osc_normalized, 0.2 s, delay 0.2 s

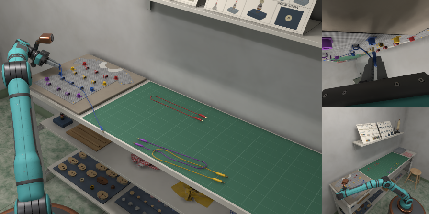R 553 747 82, 66 -62 -43, 68 73 0, 9. Base. Camera -240 -1155 1054, 54 65 -53, 78 -62 4

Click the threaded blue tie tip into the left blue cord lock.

[0.000, 0.003, -0.044, 0.000, 0.000, 0.000, 1.00, 0.000, 0.000, 0.000]
